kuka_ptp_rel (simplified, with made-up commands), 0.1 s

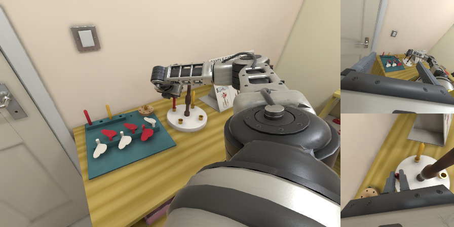R joints 74 81 -86 89 -136 81 99, 416 -630 118, 10 -67 -73, -99 -14 0, 12. L joints 62 33 13 126 -81 94 24, 344 167 499, 45 -88 -17, -86 -48 20, 110. Torso joints 418. Base. Head -58 37. Camera 86 -73 486, 43 -68 -60, -84 -54 0

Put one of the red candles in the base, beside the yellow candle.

R: PTP_REL {A1 -0.07, A2 -0.08, A3 -0.04, A4 -0.13, A5 0.00, A6 -0.10, A7 0.03}
R: GRIP(9.1)
L: PTP_REL {A1 0.04, A2 -0.02, A3 -0.10, A4 -0.03, A5 -0.06, A6 -0.02, A7 0.00}
